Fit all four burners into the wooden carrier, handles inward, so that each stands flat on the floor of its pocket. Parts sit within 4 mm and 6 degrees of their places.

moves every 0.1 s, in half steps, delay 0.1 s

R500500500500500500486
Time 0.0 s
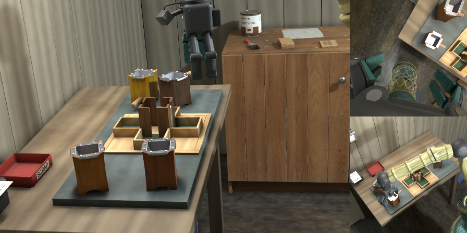C522 R503600550501600501489500599112e566513648

R497502509500498500500
R493506525499496502500
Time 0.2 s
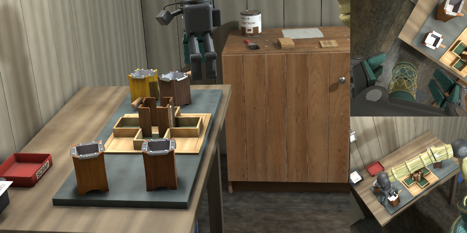C522 R503600550501600501489500599101e566513648

R485514554499490502500
R479520586500484500500e490514577
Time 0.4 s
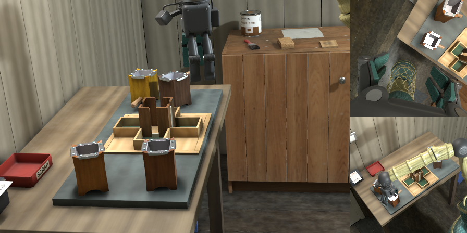C522 R502601554500600500487500599098e566513650

R472524605500482500500e489522593
R471528613500482500500e492526597
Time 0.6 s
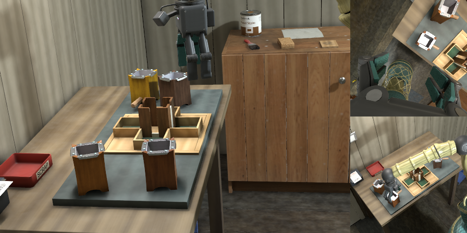C522 R499603565500600500480500598098e565514658

R473528609500480500500e495528594
R473528609500480500500e496528590
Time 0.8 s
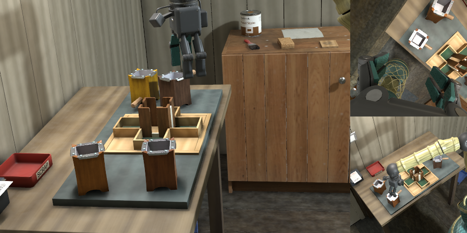C522 R496606577500600499473500596098e564517669

R471528608502480501500e499532587
R470528610502480501500e502536585
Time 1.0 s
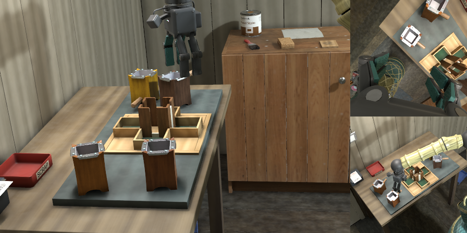C522 R493610589500600499466501594098e564520680

R473526609503480499500e503538584
R472526611502480501500e505540582
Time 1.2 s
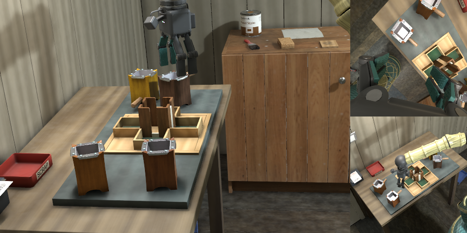C522 R490613601500600499458501591098e564525689

R471528608502482501500e508540579
R472528611502482501500e510544575
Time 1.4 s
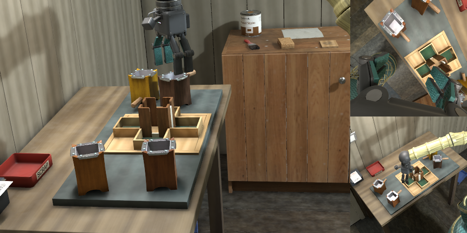C522 R487616614500600499451500587098e565529699

R470528610502480501500e512546574
R470528610502480501500e512548570
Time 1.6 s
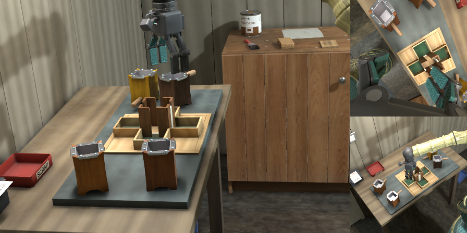C522 R483619626500600499445500584098e566534708

R470528610502480501500e513546566
R473528609502480501500e514548562
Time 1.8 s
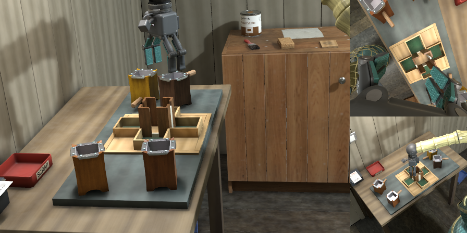C522 R480622638500600499439500579098e567540716

R473528609502482501500e516548558
R470526610502482501500e515548554
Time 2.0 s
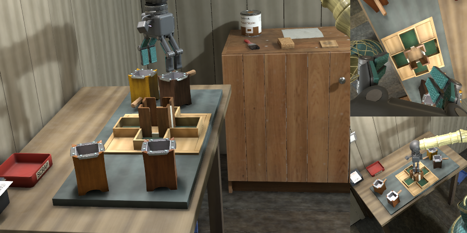C522 R477625650500600499433500574098e569545723

R470526610502480501500e514548551
R471526608502480501500e515548548
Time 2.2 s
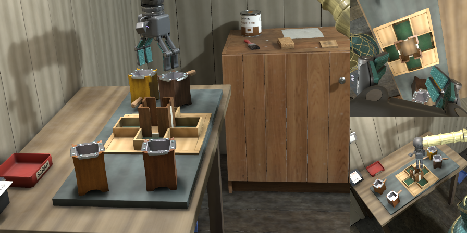C522 R474628663500600499428500569098e571551730

R473528609502480501500e515546543
R471528608502482501500e513544536
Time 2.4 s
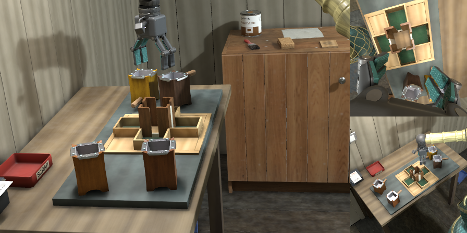C522 R471632675500600499422500563098e572556736

R470528610502482501500e512542534
R471528608502480501500e508542530
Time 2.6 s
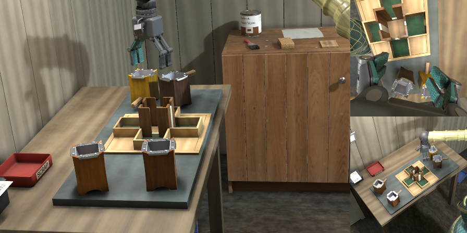C522 R467635687500600499418501557098e574562740

R470528610502480501500e506538525
R471528607502482501500e503538522
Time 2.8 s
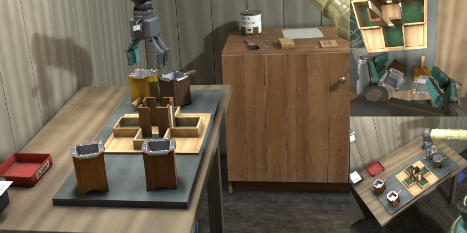C522 R464638699500600499414501550098e575566744

R473526601502482501500
R477524590502484501500
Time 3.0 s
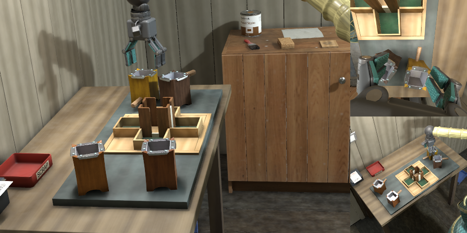C522 R461642711500600499410501544098e575571746

R481518566502488501500
R488510540502492501500
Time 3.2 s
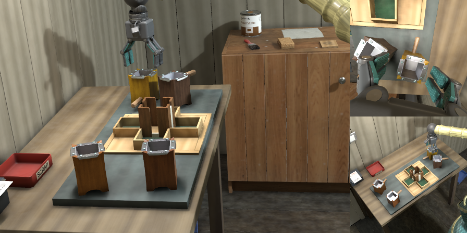C522 R459645721501600499408501539098e575574748

R493504519
hold
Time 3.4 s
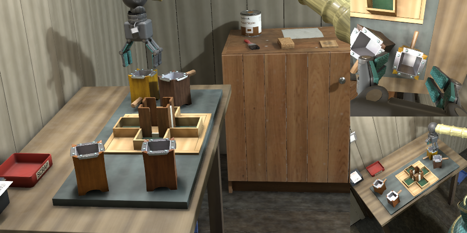C522 R458646724501600499407501536098e575575748

hold
hold
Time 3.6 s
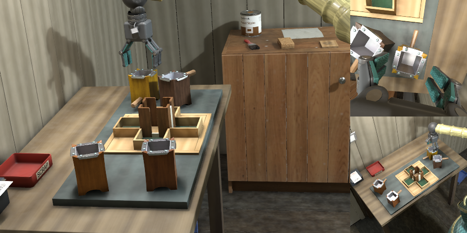C522 R457646725501600499407501536098e575575748

hold
hold
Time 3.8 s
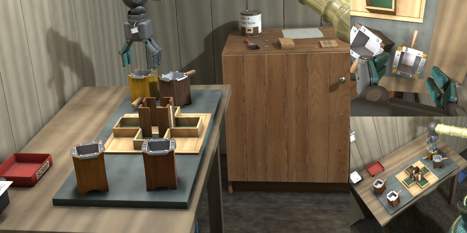C522 R457646725500600500407501536098e575575748

hold
R501496496
hold
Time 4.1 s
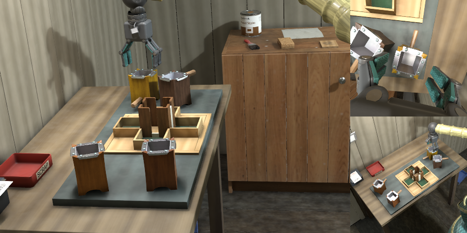C522 R457646725500600500407501537098e575575748

hold
R501502498
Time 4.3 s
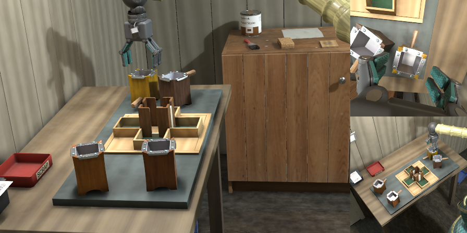C522 R457646724500600500407501537098e575575748

R501514498
R503528499e502516507
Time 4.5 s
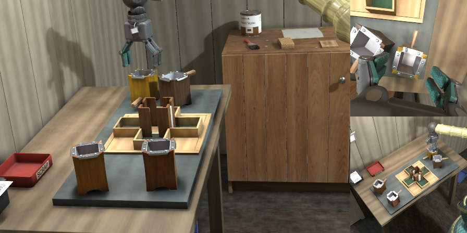C522 R457646724500600500407500537098e575575748

R503546499e499520508
R501558498499500502500e495520507
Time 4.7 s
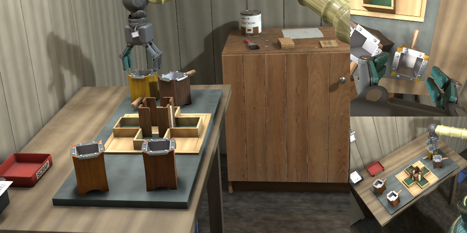C522 R458650724500600500407500537098e575577748

R501546498e496516505
R501528498500500500470e497512503
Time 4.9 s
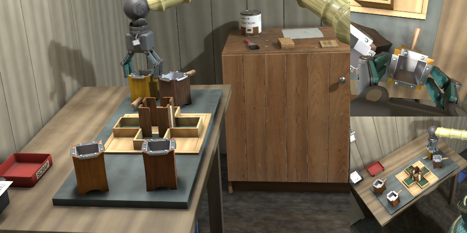C522 R458657724500600500407500536098e574579749

R501510498
hold
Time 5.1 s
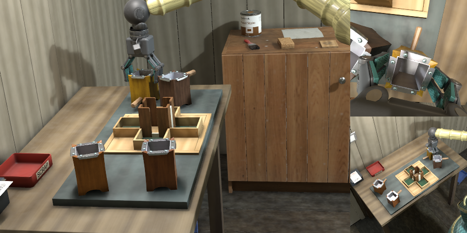C522 R458659724500600500407500536098e574580749

hold
hold
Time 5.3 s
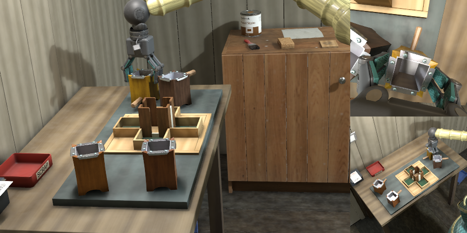C522 R458659724500600500407500536098e573580749

hold
hold
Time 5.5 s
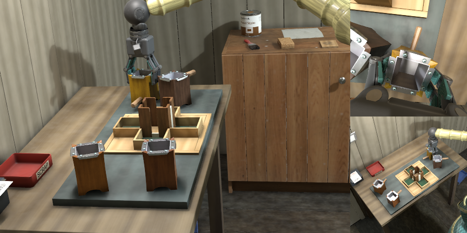C522 R458659724500600500407500536079e574580749

hold
R501496498
R501482498
R501458498
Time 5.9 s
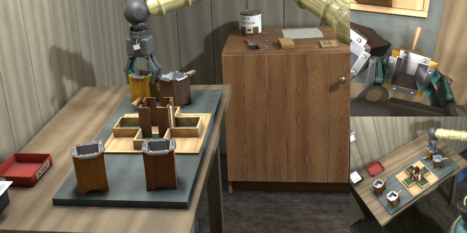C522 R458659724500600499407500537079e574580749

R502424494502502501500
R502396488502506501500e510468491
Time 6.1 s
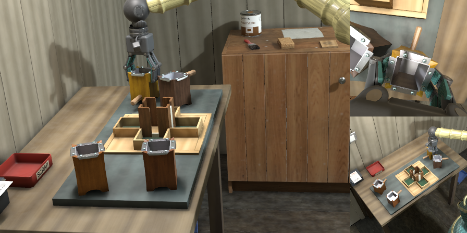C522 R458656724500600499407500536079e574579749

R503384473500520500500
R504390457500534500500
